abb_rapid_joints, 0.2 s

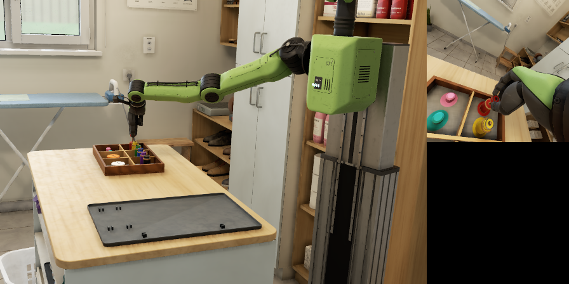R joints 38 53 36 -84 85, 379 -743 89, -1 -4 -100, -53 -85 4, 14, tips 16 32 124, 24 62 125, 6 61 125, -10 42 59. Torso joints 776. Base. Camera 1434 1067 574, -61 -75 -24, -78 62 5
MoveAbsJ [38.0,53.1,36.4,-83.6,85.0], vmax, fine, tool0;
g_MoveTo 14.2;
Set_thumb [15.7,32.1,124.0];
Set_index [24.0,61.6,125.0];
Set_middle [6.1,60.9,125.4];
Set_ring [-9.9,42.4,58.6];
Set_torso [775.8];
Set_base [0.0,0.0,0.0];

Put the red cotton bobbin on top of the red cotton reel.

MoveAbsJ [37.1,53.1,37.4,-83.4,84.1], vmax, fine, tool0;
g_MoveTo 0.0;
Set_thumb [15.7,37.7,122.4];
Set_index [23.3,60.2,125.1];
Set_middle [6.0,58.3,124.4];
Set_ring [-9.8,42.4,58.5];
